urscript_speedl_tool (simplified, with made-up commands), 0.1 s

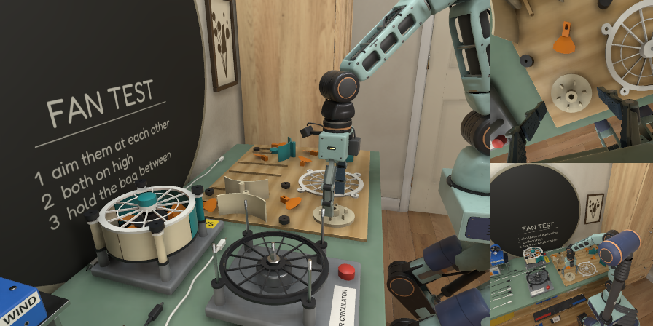R 199 386 712, 0 100 -1, 47 1 88, 115. Base. Camera 442, -2 36 93, 100 6 0

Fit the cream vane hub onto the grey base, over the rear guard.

speedl(in_tool([-0.001, 0.002, 0.073, 0.00, 0.00, 0.00]), a=5)
rq_move(43)
set_base([0.000, 0.000, 0.00])
